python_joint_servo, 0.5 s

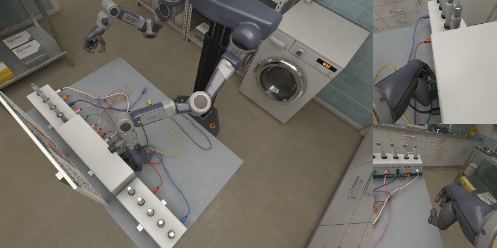R joints 86 38 -52 113 44 -88 34, 441 -399 130, 24 35 -91, 82 -58 0, 10, tips 17 29 107, 17 65 108, 7 44 74, -10 41 66, -21 39 60. L joints 1 76 -72 28 37 -86 141, 711 169 45, 44 -15 -89, 22 -94 26, 1, tips 13 -36 105, 18 -57 107, 6 -45 63, -10 -43 56, -22 -42 51. Torso joints 578. Base. Camera 804 471 982, -41 -26 -88, -68 73 10
right.servo_j([1.507, 0.665, -0.916, 1.979, 0.773, -1.531, 0.587])
right.gripper.move(0.010)
right.move_thumb(0.017, 0.029, 0.107)
right.move_index(0.017, 0.065, 0.108)
right.move_middle(0.007, 0.044, 0.074)
right.move_ring(-0.010, 0.041, 0.066)
right.move_little(-0.021, 0.039, 0.060)
left.servo_j([0.019, 1.323, -1.251, 0.488, 0.653, -1.501, 2.464])
left.gripper.move(0.001)
left.move_thumb(0.013, -0.036, 0.105)
left.move_index(0.018, -0.057, 0.107)
left.move_middle(0.006, -0.045, 0.063)
left.move_ring(-0.010, -0.043, 0.056)
left.move_little(-0.022, -0.042, 0.051)
torso.move(0.578)
base.move(0.000, 0.000, 0.000)

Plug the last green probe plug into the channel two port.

right.servo_j([1.512, 0.663, -0.914, 1.985, 0.776, -1.534, 0.585])
right.move_thumb(0.017, 0.029, 0.106)
right.move_index(0.018, 0.065, 0.108)
right.move_ring(-0.010, 0.041, 0.065)
left.servo_j([0.090, 1.312, -1.305, 0.612, 0.683, -1.495, 2.437])
left.gripper.move(0.000)
left.move_thumb(0.017, -0.042, 0.103)
left.move_index(0.020, -0.050, 0.104)
left.move_middle(0.006, -0.045, 0.062)
left.move_ring(-0.011, -0.043, 0.056)
